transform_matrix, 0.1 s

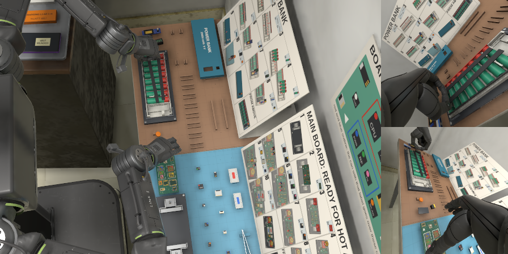R 412 27 936, 0 0 -100, 76 65 0, 81, tips 13 -10 103, 18 89 104, 3 90 105, -10 90 102, -24 88 86. L 420 356 914, -6 20 -98, -100 -9 5, 0, tips 14 -34 90, 16 -43 92, 5 -36 60, -8 -34 53, -18 -33 48. Base. Camera 417 -417 2140, 7 39 -92, 99 -16 1
right matrix: -0.646 0.763 0.002 0.412 0.763 0.646 0.004 0.027 0.002 0.004 -1.000 0.936; gripper: 0.081; thumb: 0.013 -0.010 0.103; index: 0.018 0.089 0.104; middle: 0.003 0.090 0.105; ring: -0.010 0.090 0.102; little: -0.024 0.088 0.086
left matrix: 0.077 -0.995 -0.064 0.420 -0.976 -0.088 0.199 0.356 -0.204 0.047 -0.978 0.914; gripper: 0.000; thumb: 0.014 -0.034 0.090; index: 0.016 -0.043 0.092; middle: 0.005 -0.036 0.060; ring: -0.008 -0.034 0.053; little: -0.018 -0.033 0.048
base: 0.000 0.000 0.000

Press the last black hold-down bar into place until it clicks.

right matrix: -0.646 0.763 0.002 0.412 0.763 0.646 0.005 0.027 0.002 0.004 -1.000 0.936; ring: -0.011 0.090 0.102
left matrix: 0.070 -0.996 -0.050 0.423 -0.989 -0.076 0.127 0.339 -0.130 0.041 -0.991 0.910; thumb: 0.014 -0.028 0.090; index: 0.015 -0.050 0.092; middle: 0.005 -0.036 0.062; ring: -0.008 -0.034 0.055
